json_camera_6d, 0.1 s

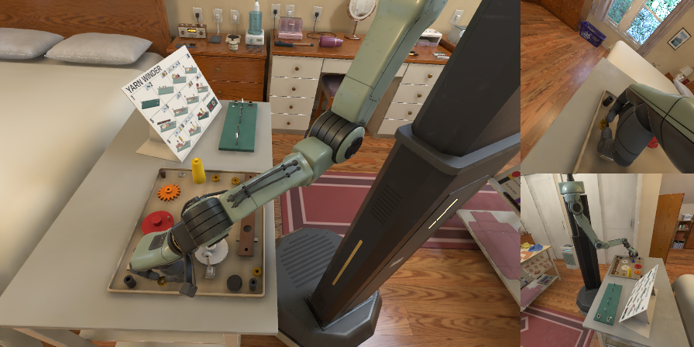R -228 246 584, -5 71 70, -99 -12 5, 4, tips 22 39 128, 24 72 130, 8 53 80, -13 50 71. Base. Camera 630, 5 -71 -70
{"arm": {"position": [-0.228, 0.246, 0.584], "rotation": [-0.116, 0.695, -0.709, -0.992, -0.118, 0.047], "gripper": 0.004, "thumb": [0.022, 0.039, 0.128], "index": [0.024, 0.072, 0.130], "middle": [0.008, 0.053, 0.080], "ring": [-0.013, 0.050, 0.071]}, "base": [0.000, 0.000, 0.000]}

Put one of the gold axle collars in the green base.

{"arm": {"position": [-0.227, 0.236, 0.574], "rotation": [-0.116, 0.695, -0.709, -0.992, -0.118, 0.047], "gripper": 0.001, "thumb": [0.022, 0.042, 0.127], "index": [0.024, 0.069, 0.129], "middle": [0.008, 0.053, 0.079], "ring": [-0.013, 0.050, 0.071]}, "base": [0.000, 0.000, 0.000]}
